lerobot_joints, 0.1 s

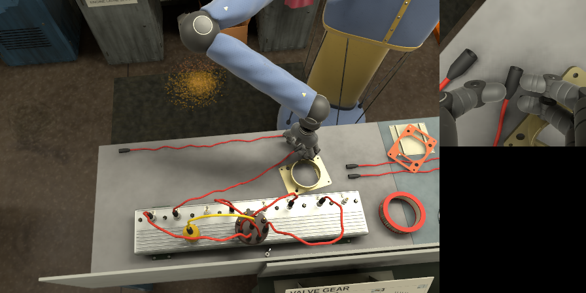R joints 89 34 -114 120 -69 -13 106, 590 -121 15, -1 0 -100, 37 93 -1, 15, tips 0 -20 159, 15 18 160, -15 17 160. Torso joints 767. Base. Camera 1238 -182 1350, -38 -17 -91, -34 94 -3
{"j1.pos": 89.4, "j2.pos": 34.2, "j3.pos": -113.7, "j4.pos": 120.4, "j5.pos": -69.1, "j6.pos": -12.6, "j7.pos": 105.7, "grip.pos": 10, "thumb_x.pos": 0.0, "thumb_y.pos": -19.7, "thumb_z.pos": 158.8, "index_x.pos": 15.2, "index_y.pos": 17.8, "index_z.pos": 160.0, "middle_x.pos": -15.2, "middle_y.pos": 17.2, "middle_z.pos": 159.5, "t1.pos": 766.7, "forward.pos": 0.0, "left.pos": 0.0, "turn_left.pos": 0.0}

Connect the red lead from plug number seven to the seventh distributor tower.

{"j1.pos": 88.7, "j2.pos": 34.2, "j3.pos": -114.4, "j4.pos": 119.9, "j5.pos": -67.9, "j6.pos": -13.5, "j7.pos": 104.8, "grip.pos": 6, "thumb_x.pos": 0.0, "thumb_y.pos": -19.3, "thumb_z.pos": 158.7, "index_x.pos": 15.2, "index_y.pos": 15.8, "index_z.pos": 160.1, "middle_x.pos": -15.2, "middle_y.pos": 13.2, "middle_z.pos": 160.5, "t1.pos": 764.9, "forward.pos": 0.0, "left.pos": 0.0, "turn_left.pos": 0.0}
